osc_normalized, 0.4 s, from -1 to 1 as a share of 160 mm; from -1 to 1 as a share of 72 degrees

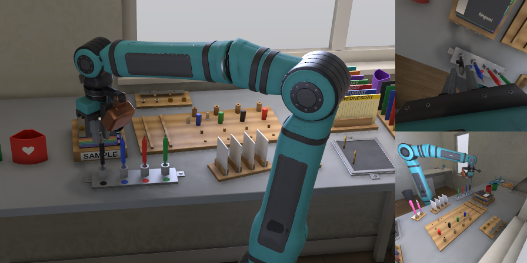R 197 446 137, 0 -1 -100, 83 -56 0, 20. Camera -1189 -23 1047, 84 13 -52, 17 -98 3

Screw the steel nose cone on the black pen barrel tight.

[0.000, -0.004, -0.002, 0.005, -0.003, 0.002, 1.00]
